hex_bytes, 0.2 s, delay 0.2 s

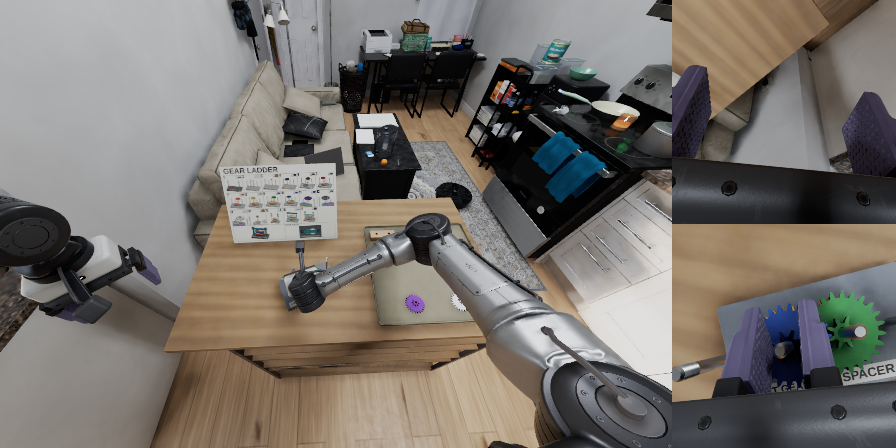R -115 651 339, -26 71 66, 93 0 36, 21. L -378 375 161, 0 100 0, -77 0 -64, 94. Base. Head -40 50. Camera 751, 0 77 64, 100 0 0

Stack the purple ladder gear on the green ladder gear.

8008008008008008009CA800800800800800800000800800800800800
